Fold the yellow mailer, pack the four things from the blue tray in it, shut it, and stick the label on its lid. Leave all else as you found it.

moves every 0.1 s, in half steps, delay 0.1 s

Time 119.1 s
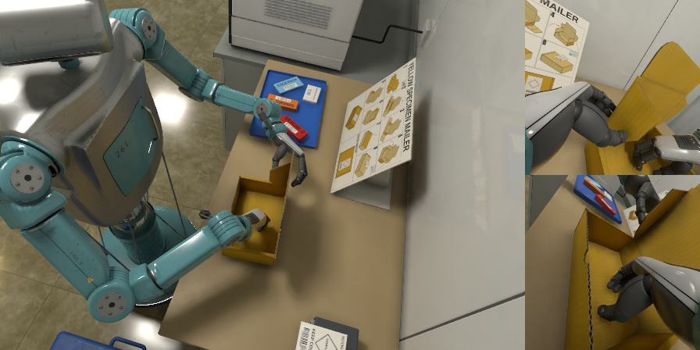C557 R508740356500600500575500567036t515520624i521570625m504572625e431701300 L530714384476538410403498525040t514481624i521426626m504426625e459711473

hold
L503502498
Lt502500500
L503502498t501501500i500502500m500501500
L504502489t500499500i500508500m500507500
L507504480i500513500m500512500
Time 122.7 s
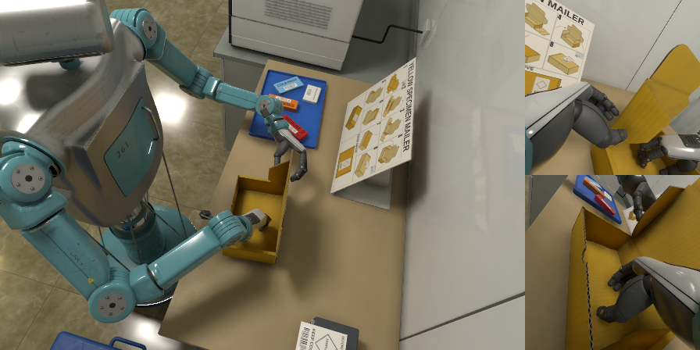C557 R508740356500600500575500567044t515517624i521576625m504576625e431701300 L532715391476538411403498525036t515482624i521432625m504430624e459710476

R497490500 L449494556528524487500t500498501i500497501
R490470497500502500500 L409492536542536479500t500494500i501502501
R491438492501504502500t500501500 L399490518550542473500
R495410484506504505500i499500500 L414492505552544469500t500497500
R499408468512508509500 L439494478551542464500
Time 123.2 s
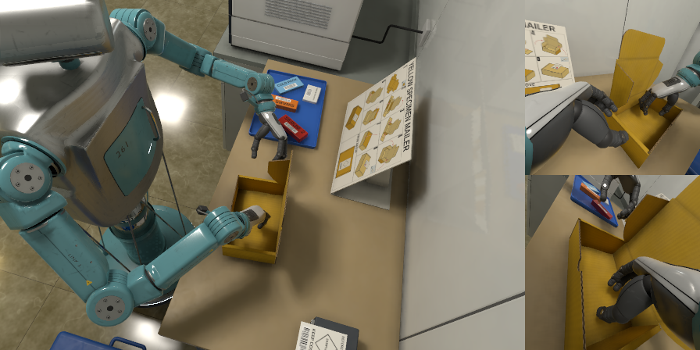C557 R506731354499600501576500565045t515517624i522577625m504576625e431700298 L513714403465569437414502551041t515482624i521425625m505425625e457702493

R496426451518512514500 L453498448547540460500
R490450423529520518500 L461500422545540456500
R484472392538526524500 L465502404545538454500
R484488385543530528500 L481512397539534458500
R487492392546532525500 L502528399529532466500
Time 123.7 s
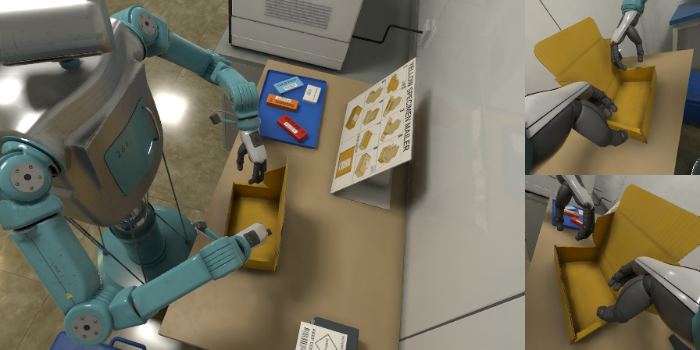C557 R503715333484593532588499548044t515517624i521577625m504576625e425693285 L502716384487599489442501581040t516481624i521425625m505425625e477698474

R503496408550530523500 L523552420519526476500
R526498418553530520500 L534574449510516483500
R550500427554530519500 L534588475503508490500
R566502435554532519500 L523590490
R555504456540524513500 L513578498
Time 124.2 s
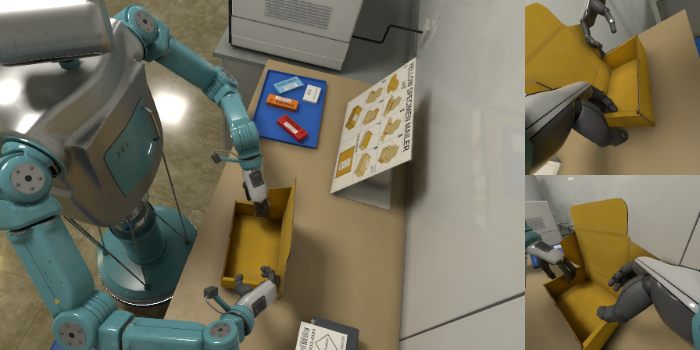C557 R512713312483562577598500521044t515517624i521577625m504576625e427692286 L510735372500600501454499589040t516481624i521425625m505425625e478701461

R527504482516510505500 L506560501
R506502498503502500500 L500536503
L496522505501500502500
Lm499499501
Li500498501
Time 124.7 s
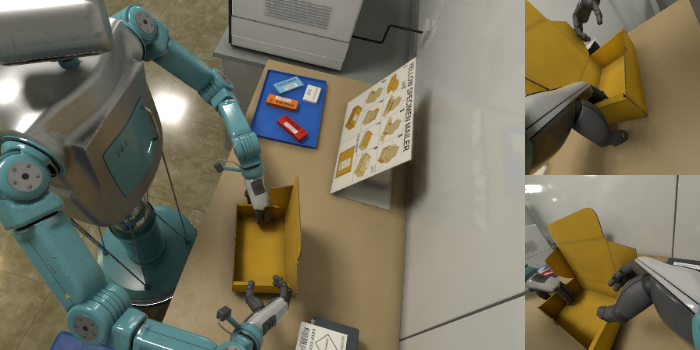C557 R515714310486555582599501517044t515517624i521577625m504576625e431691288 L511741371501600498454502589038t516481625i521428624m504427625e476702462

hold
L498522507
Li500496502
R500500500 Lm500497502
hold
Li501495501m500497501
Li501494501m500497501
hold
R495500496 L496520505
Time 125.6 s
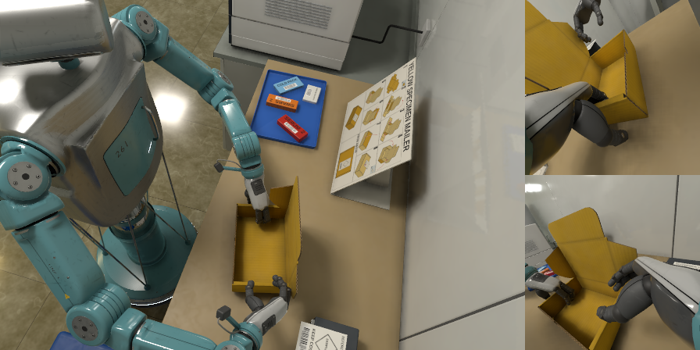C557 R514713311486556582599501517044t515517624i521577625m504576625e430691288 L511741371501600497454503589038t516481625i521428625m504427625e476702462

R468498484 L495506504i501494501m500497501
R443498470 L494492502506502501500i501494501m500497501
R431500464 L492484499506512495500i501495500
R438498467 L492478496505526486500i500500499m500500499
R463500480 L492482496506538478500i499503499m500502499
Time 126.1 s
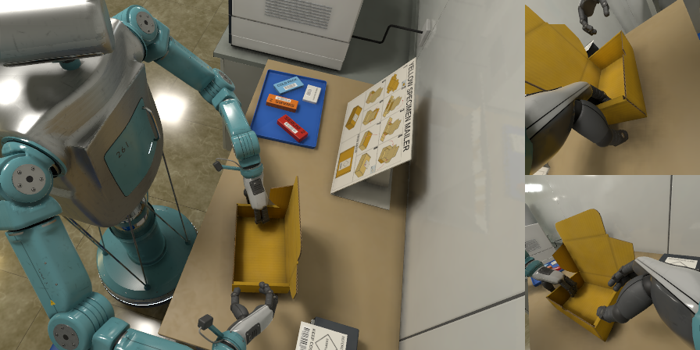C557 R504713305486556582599501516044t515517624i521577625m504576625e420693283 L510739372502600500458501591043t516481625i522422626m504424626e477702462

L494486495506546475500i499504499
R500500500 L494490495507550472500
L492494496506546475500
L495498496504528485500
L500500500
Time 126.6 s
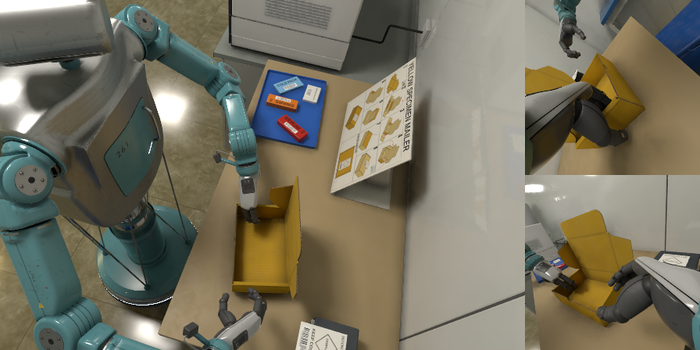C557 R500713303486556582599501516044t515517624i521577625m504576625e416693282 L508735370527596500500500600040t516481625i521426625m504425625e482696464

L501500502
hold
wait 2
L497500500
hold
hold
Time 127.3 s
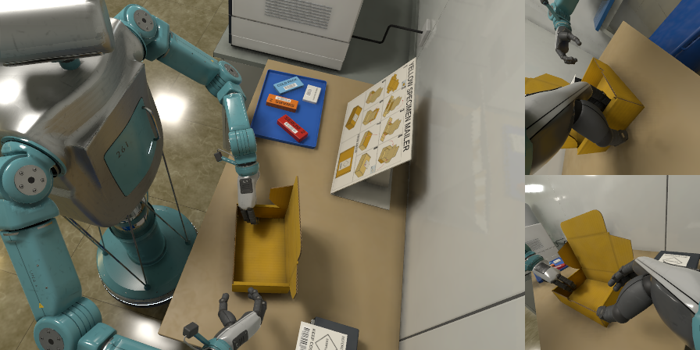C557 R500713303486556582599501517044t515517624i521577625m504576625e416693282 L508735370528596500501500600040t516481625i521426625m504425625e482696464

Lm500501500
Lt500495500i500504500m500505500
hold
L498500501t500495500i500504500m500505500
Lt499495500i500504500m500505500
Lt499496500i500504500m500505500
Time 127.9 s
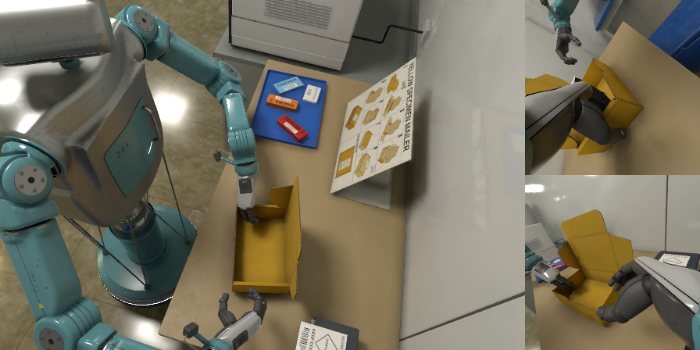C557 R500713303486556582599501517044t515517624i521577625m504576625e416693282 L508735370528596500501500600031t516476625i521430625m504431625e482696464

Lt500495500i500504500m500505500
Lt500495500i500504500m500505500
Lt500495500i500504500m500505500
Lt500495500i500504500m500505500
Lt500495500i500504500m500505500
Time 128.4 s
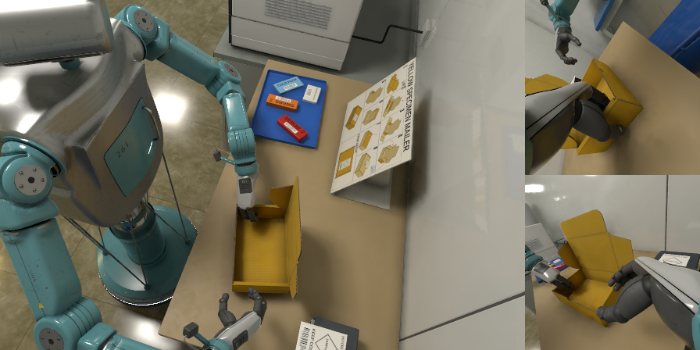C557 R500713303486556582599501517044t515517624i521577625m504576625e416693282 L508735370528596500501500600017t515469625i521436625m504438625e482696464

Lt500495500i500504500m500505500
Lt500495500i500504501m500505500
Lt500495500i500504501m500501500
Lt500500499i500505500
Lt500500499i500507499
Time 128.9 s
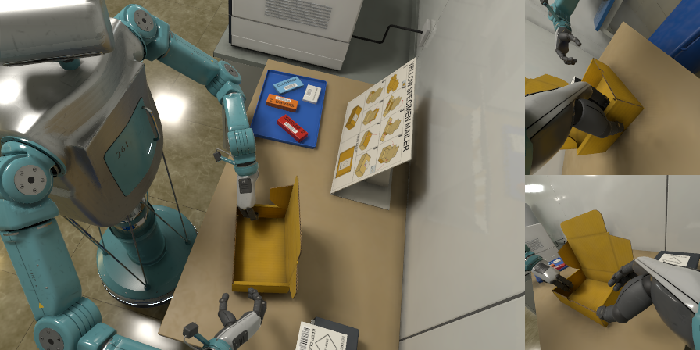C557 R500713303486556582599501517044t515517624i521577625m504576625e416693282 L508735370528596500501500600008t515465625i521441626m504442626e482696464

Lt500496499i500503499m500503499
Lt501481494i499510496m500507497
Lt503468487i499517492m501510495
Lt505463482i499522489m501512494
hold
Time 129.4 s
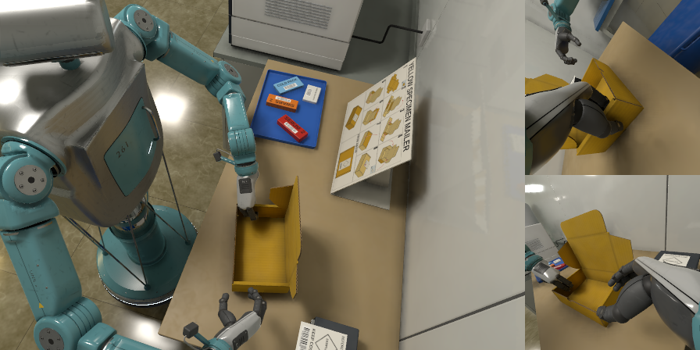C557 R500713303486556582599501517044t515517624i521577625m504576625e416693282 L508735370528596500501500600004t515463624i521444625m504444625e482696464

Lt504466483
hold
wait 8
L501500502500504500500
L502500509500510500500
L503500518500512500500
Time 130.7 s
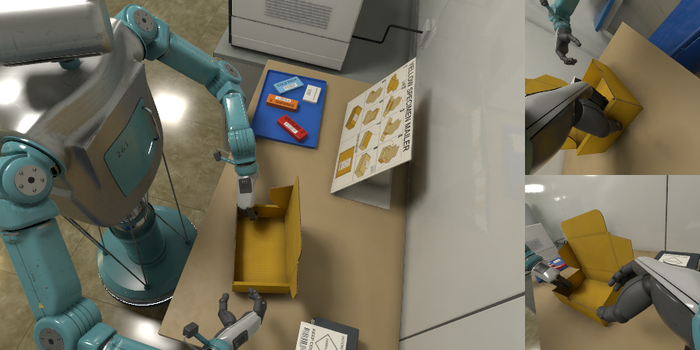C557 R500713303486556582599501517044t515517624i521577625m504576625e416693282 L508735370528596499503500600003t515462624i519444625m505444625e482696464

L502500526500514500500
L503500538500514500500
L505500544500514500500
L506500551500514500500
L506500555501514502500
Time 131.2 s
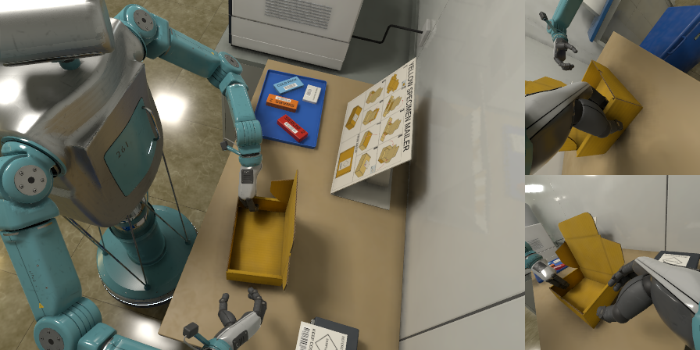C557 R500713303486556582599501517044t515517624i521577625m504576625e416693282 L509735378528596496515500599003t515462624i519444625m505444625e482693472

L506500558501512502500
L507500560500512500500
L505500546500510500500
L503500520
Lm500513493
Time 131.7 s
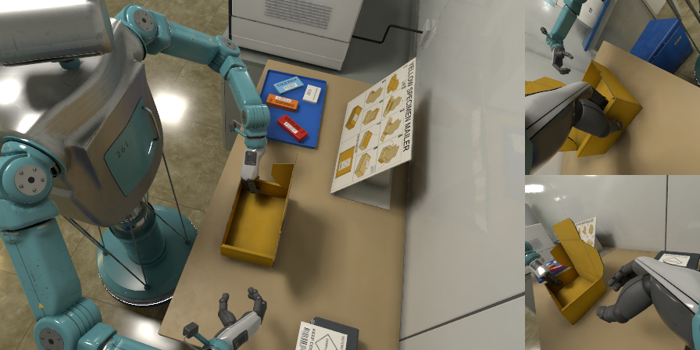C557 R500713303486556582599501517044t515517624i521577625m504576625e416693282 L510735393527596493526500597003t515462624i519444625m505444625e480688485

hold
Lt505468484m500512494
R509500508500502500500t500501500 Lt502484494i501511496m501506497
R523502520t501509499i500495500m500497500 Lt501500500i500499500m501500500
R533502530500504500500t500502500i500498500m500498500 Lt500501500m501499500
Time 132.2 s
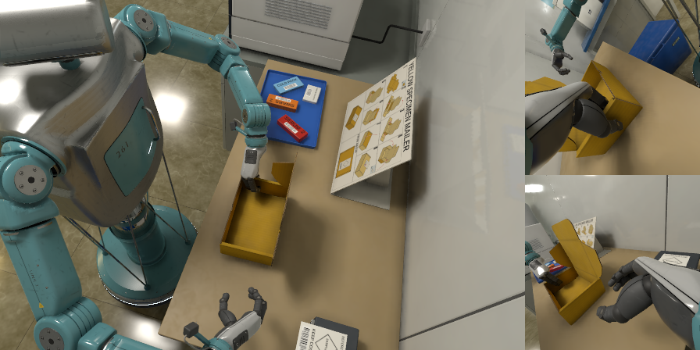C557 R500713303486556582599501516044t515518624i521577625m504576625e416694282 L510735393527596493527500596003t515462624i519444625m503444625e480688485

R537502530t500508499i500495499m500497499 Lt500501500i499498500m500498500
R536502525500504500500t500497500i501500500m500499500 Lt500501500i499498500m500498500
R536502518499506498500 Lt500503500i499497500m500497500
R538502511502508499500t500496501i500502501m500501501 L499476498t500509499i501491499m500492499
R541502504507512500500 L499438498t500515499i502487499m500487499
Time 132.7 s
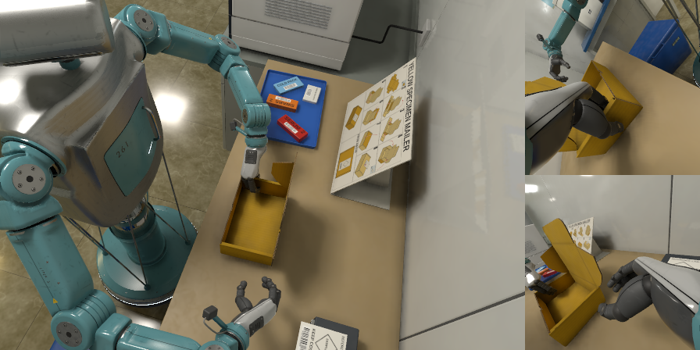C557 R511713310490556582599500512038t515521624i521573625m504574625e424694287 L510735393526596493527500596011t515466625i518440626m504440626e481687485

R544504499513516500500 L498426494501492504500t500514500i502487500m500487500
R550504493514520499500 L495440484500476510500t500509500
R551504492514520499500 L487464460502460516500
R550502493513520500500 L479482436501446522500i501499500
R541504494513520500500 L482498426499438526500
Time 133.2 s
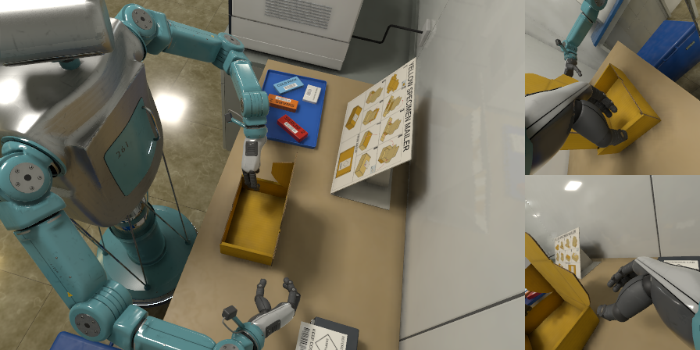C557 R524714310503545589600500496040t515520625i521574626m504574626e432694292 L508720387519598499505500600039t515480624i520426625m504426625e485687478

R532502499513520498500 L490514430496434525500
R520502510510516500500 L499534448496446521500
R512500519506508501500 L505552474495464514500
R507500530 L510570490498480507500
R508502537 L510584497
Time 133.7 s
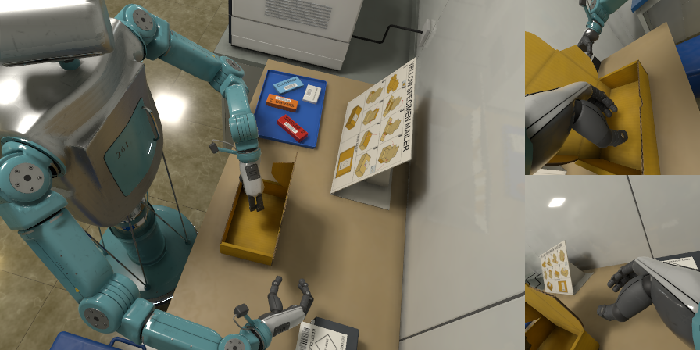C557 R531714312515537592599501484040t515520625i521574626m504574626e432697295 L506728374500600500460500592040t515481624i521426625m504426625e482696465

R506500535 L506576498
R505500526 L503556500
R484500519 L500532500
R457500512 Lt500499500
R445502516e431526482 Lm500499500
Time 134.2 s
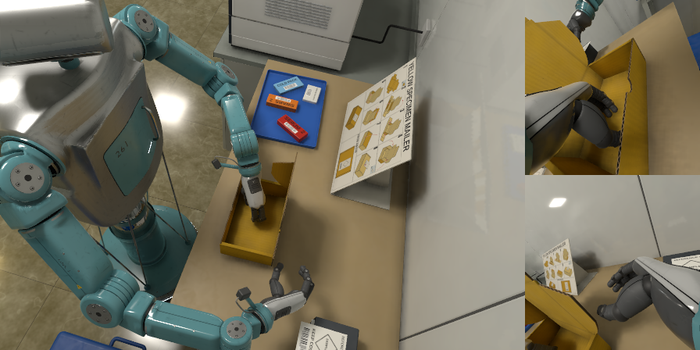C557 R531714320514538592599501484040t515520625i521574626m504574626e430699297 L508741373500600500459500591040t515482624i521427625m504427625e479699465

R446502531 Lt500498501
R459500548t500498500 Li500498501
R476500561 Li500499500
R498500567t502495501 Lt501493499i500502500m500502500
R516500568t502494501 Lt501489498i500505499m500503499
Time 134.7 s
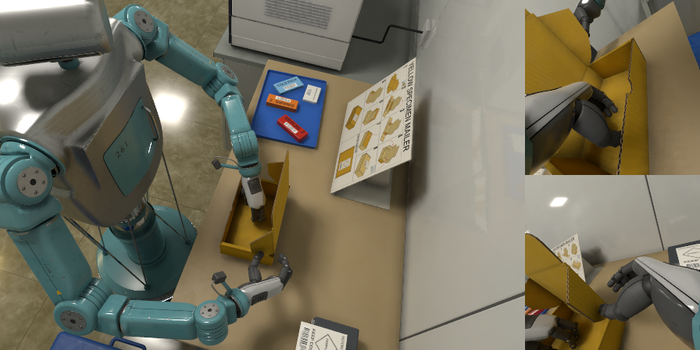C557 R518714329515538591599501484036t513523624i521574626m504574626e416705295 L508740373500600500459500591040t515482625i521428625m504426625e479699464

R518500551t503494501 Lt501491499i500504500m500503500
Lt501492499i500503500m500501500
Rt502498500 Lt501493499i500502500
R503502500 Lt501494500i500501500m500499500
Rt502500500 Lt501496500i500499500m500498500
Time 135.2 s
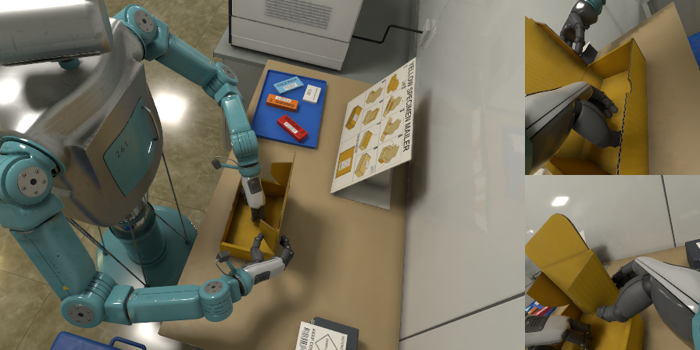C557 R520714339514537592599501484042t515517625i521574626m504574626e418707298 L508740373500600500459500591038t515482624i521428625m504429625e479699465

Ri500499500m500499500
R508502507t501501500i500493500m500493500 Lt501497500
R515502514t500501500i500488500m500488500
R518504517i500487500m500487500 Lt501495500i500501500
R516504518t500506499i500499499m500501499 Lt501494499m500501500
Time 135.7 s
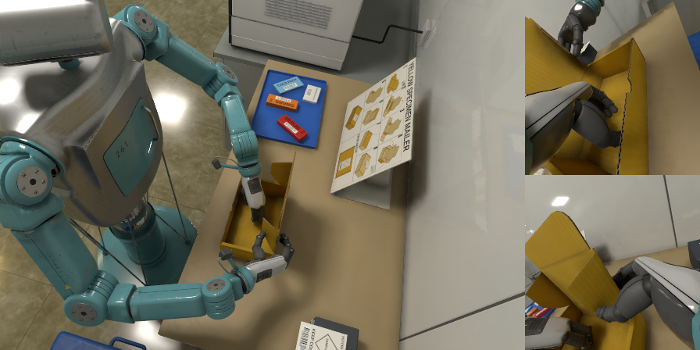C557 R522714341514537592599501484034t515517625i521566626m504566626e419707299 L508741373500600500459500591039t515482624i521428625m504427625e479699465

R515504514t501508499i500502499m500504499 Lt501493499i500502500
R512502509t501512499i500499499m500501499
R506502505 Lt501492500
R504502502 Li500503500m500501500
Rt500505499i500497500m500498500
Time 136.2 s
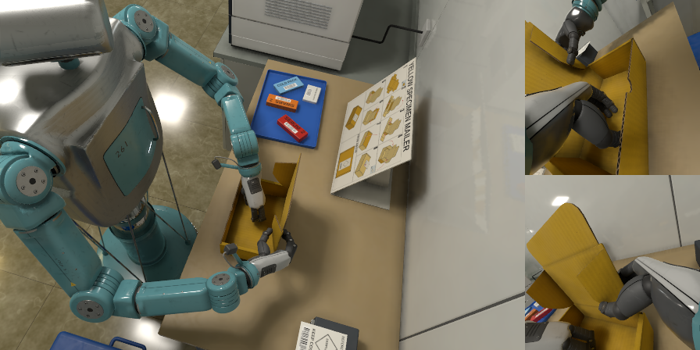C557 R524714343514537592599501484021t516527624i521562625m504564625e422707301 L508741373500600500459500591039t515482624i521428625m504428625e479699465

Rt500506499i500497499m500497500 Li500502500
Rt500507499i500496499 Lt501495499i500501500m500499500
Rt500508499i500495499m500497500
Rt500508498i500494499m500497499 Lt501496500i500499500
Rt500509498i500493498m500496499 Lt501497500i500499500m500499500
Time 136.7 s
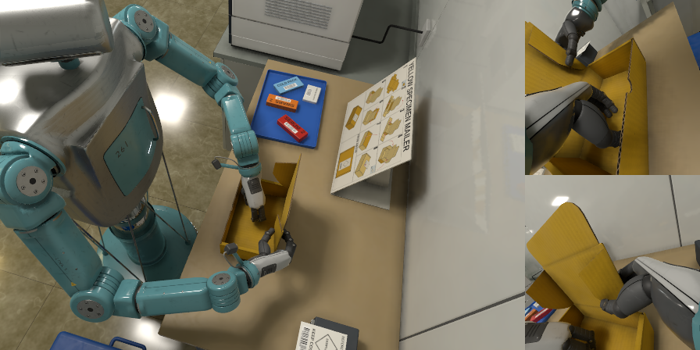C557 R524714343514537592599501484014t516532624i521560625m504561625e422707301 L508741373500600500459500591039t515482624i521428625m504428625e479699465

Rt500509498i500492498m500496499 Lt501496500
Rt501509497i499492497 Lt501495500i500501500
Rt501509497i499492497m500496499 Lt501493499i500502500m500501500
Rt501510497i499492497m500496499 L502502499t501491499i500503500
Rt501510497i500491497
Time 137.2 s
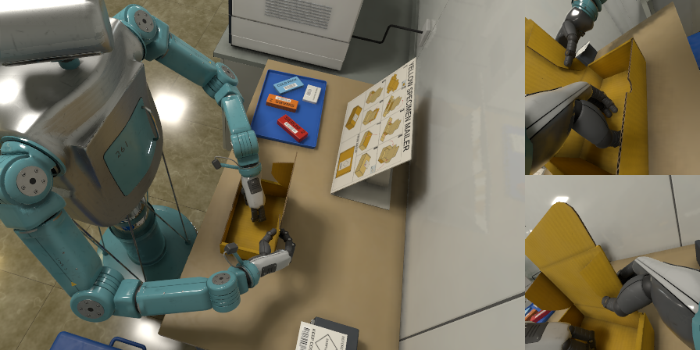C557 R524714344515537592599501484005t516536623i521556624m504557624e422707301 L508740373500600501459499591035t515478624i521428625m504428625e480699464

Rt501512496i500491497m500496499 Lm500501500
Rt501514496i500490497m500496499
Rt501515495i499489496m500495498
R499502498t501508498i499494498m500497499 Lt500501500i500499500m500499500
R496502498t500501500i500500499m500500499 Lt499507501i500494500m500494500
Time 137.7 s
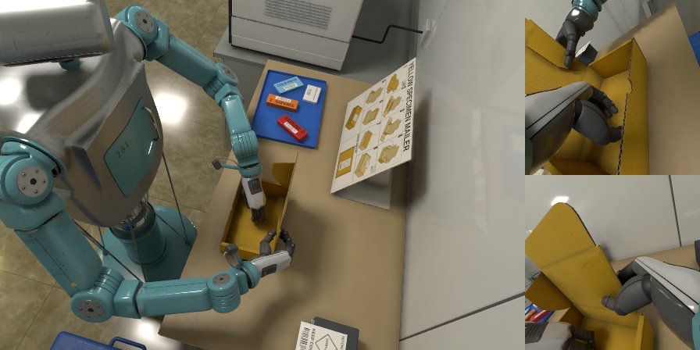C557 R524714343515537592599501484004t516537623i521555624m504556624e422707301 L508741373500600500459500591028t516473623i521430625m504429625e479699464

R495502496t500499500i500501500m500501500 Lt499515502i500488501m500489501
R494502492t500498500i500502500m500502500 Lt499517501i500485501m500488501
R492502486t500498499i500502500m500502500 Lt500517500i500487500m500491500
R490500473t500498499i500502499m500503499 Lt500513500i500490500m500494500
R486500458499502498500t499492500i500509500m500511500 Lt500505500m500496500
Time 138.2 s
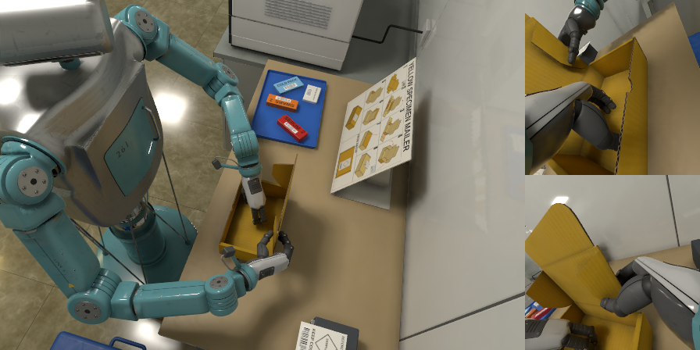C557 R523715341514537592599501484012t516532624i521559625m504559625e420707300 L508740373500600500459500591060t515491624i521415625m504416625e479699464

R481500442t499485500i500516500m500517500 Lt500499500i500499500
R474500435503500500500t499484500i500517500m500513501 Li500501500
R464502432506500505500t500491501i500508501m500506501 Li500502500
R458508447518500517500t500499501 L500492503t500495500i500503500m500501500
R458520477537500530500 L496476505t501490500i500507500m500503500
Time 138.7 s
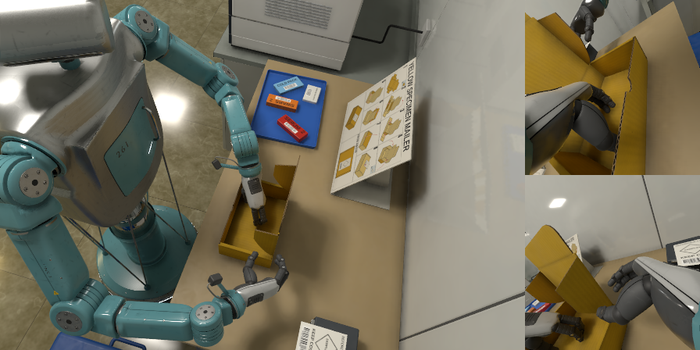C557 R515715325515535593598504483044t515516624i521576625m504574625e414706294 L508740373500600500459500591064t515492624i521412625m504414625e479699465

R467522500541500532500t500503500 L496448505t500500501i500502500m500501500
R485512506522500519500i500499500 L494418505t500503500
R497504502 L484408519i500498500
R500500500500500500500 L468428551m500499500
L468456584
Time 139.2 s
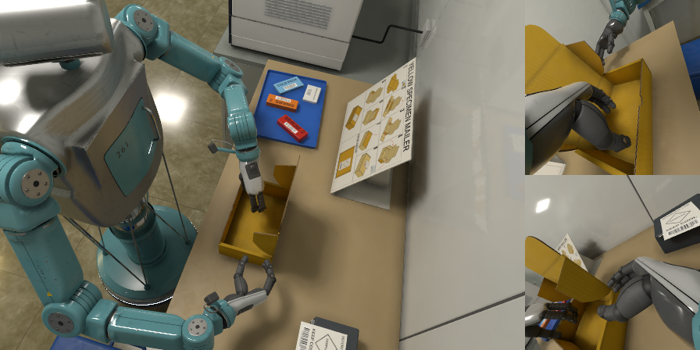C557 R510717324510517598596524486040t515519624i521574626m504574625e410706294 L505723377500600500459500591061t515491624i521415625m504415625e483694467

L482480606500504500500
L502494616500510497500
L519500618502518496500
L530502620501524494500
L535502621501526494500
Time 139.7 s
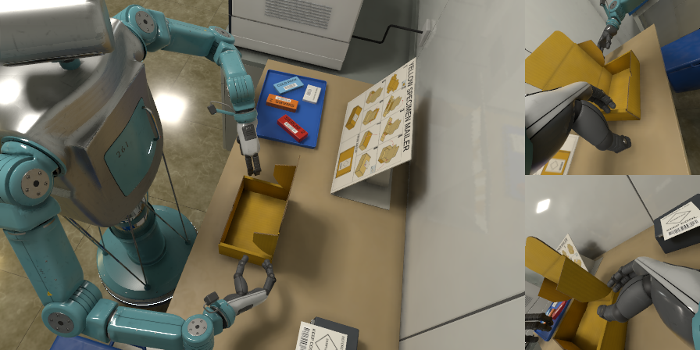C557 R510717324510517598596524486040t515519624i521574626m504574625e410707294 L504719406504600500468501595061t515492624i521415625m504415625e476686493

L539502623501526492500
L542500623501526492500
L542500623501526492500
L542500623501526492500
L543504620501528492500
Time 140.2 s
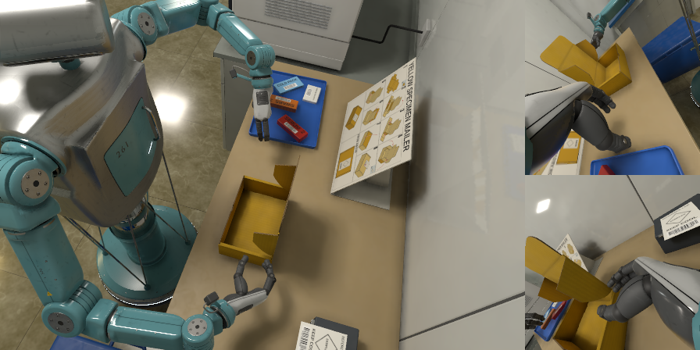C557 R510717324510517598596524486039t515519624i521574626m504574625e410707294 L515719439511599499491502600061t515492624i521415625m504415625e463667515

L544506619501528492500
L545510616501526492500
L545514616501526492500
L547520617504528492500
L551524614504528492500
